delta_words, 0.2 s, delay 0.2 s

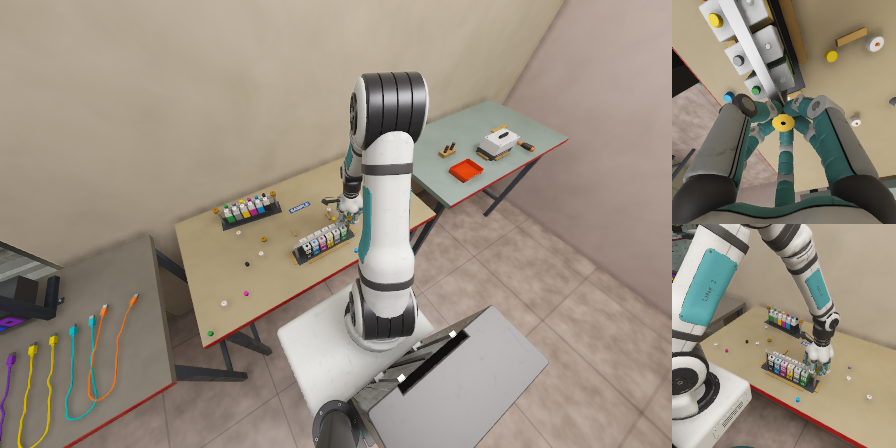R 56 757 566, 0 100 -1, 71 0 70, 18, tips 0 -17 146, 15 -7 146, 11 12 146, -7 16 146, -17 -4 146. Base. Camera 861, 0 82 58, 100 0 0

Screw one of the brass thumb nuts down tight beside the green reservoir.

R up 1 cw 48 close 15t500516491i482515486m481483484r506475485l526501484 B500500500
